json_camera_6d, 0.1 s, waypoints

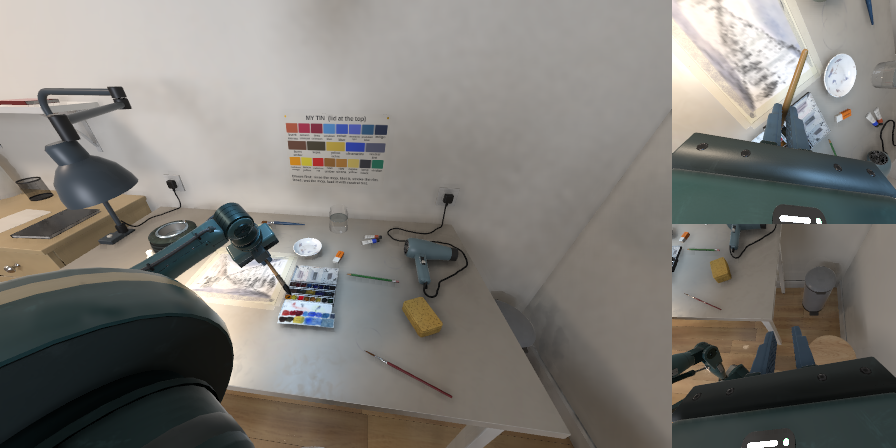R 502 273 172, -2 20 98, 99 -12 4, 23. L -202 102 643, 5 52 86, 78 -56 29, 8. Base. Head 35 33. Camera 565, 0 -84 -55
{"right": {"position": [0.502, 0.273, 0.172], "rotation": [-0.128, -0.972, 0.198, 0.992, -0.123, 0.041], "gripper": 0.023}, "left": {"position": [-0.202, 0.102, 0.643], "rotation": [-0.630, -0.650, 0.426, 0.776, -0.558, 0.295], "gripper": 0.008}, "base": [0.000, 0.000, 0.000], "head": [0.607, 0.579]}

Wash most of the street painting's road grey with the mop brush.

{"right": {"position": [0.502, 0.273, 0.172], "rotation": [-0.116, -0.972, 0.204, 0.993, -0.111, 0.037], "gripper": 0.023}, "left": {"position": [-0.202, 0.102, 0.644], "rotation": [-0.628, -0.655, 0.420, 0.777, -0.556, 0.295], "gripper": 0.000}, "base": [0.005, -0.010, 0.059], "head": [0.604, 0.580]}
